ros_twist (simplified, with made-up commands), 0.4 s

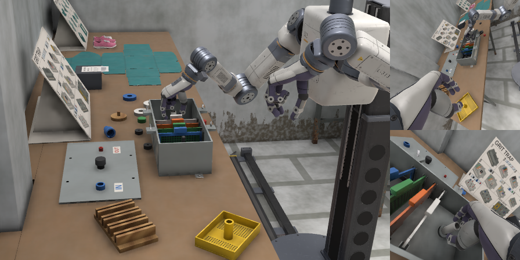R 555 -130 69, 0 0 -100, 100 -2 0, 19, tips 16 23 124, 15 71 126, 6 43 73, -10 40 64, -22 39 59. L 381 481 318, 0 0 -100, -65 76 0, 24, tips 15 -28 124, 24 -66 125, 6 -66 125, -10 -40 66, -21 -39 60. Base. Camera 792 1525 752, -17 -90 -40, -98 18 3

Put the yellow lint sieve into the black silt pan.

right_twist: {linear: {x: 0.001, y: -0.002, z: 0.017}, angular: {x: 0.00, y: 0.00, z: 0.00}}
right_gripper: {position: 0.019}
right_thumb: {thumb_x: 0.000, thumb_y: 0.000, thumb_z: 0.000}
right_index: {index_x: 0.000, index_y: 0.000, index_z: 0.000}
right_middle: {middle_x: 0.000, middle_y: 0.000, middle_z: 0.000}
right_ring: {ring_x: 0.000, ring_y: 0.000, ring_z: 0.003}
right_little: {little_x: 0.000, little_y: 0.000, little_z: 0.000}
left_twist: {linear: {x: 0.004, y: 0.000, z: -0.001}, angular: {x: 0.00, y: 0.00, z: 0.01}}
left_gripper: {position: 0.035}
left_thumb: {thumb_x: 0.000, thumb_y: 0.016, thumb_z: 0.000}
left_index: {index_x: 0.001, index_y: -0.014, index_z: 0.000}
left_middle: {middle_x: 0.000, middle_y: -0.015, middle_z: 0.000}
left_ring: {ring_x: 0.000, ring_y: 0.000, ring_z: 0.000}
left_little: {little_x: 0.000, little_y: 0.000, little_z: 0.000}
cmd_vel: {linear: {x: 0.000, y: 0.000}, angular: {z: 0.000}}
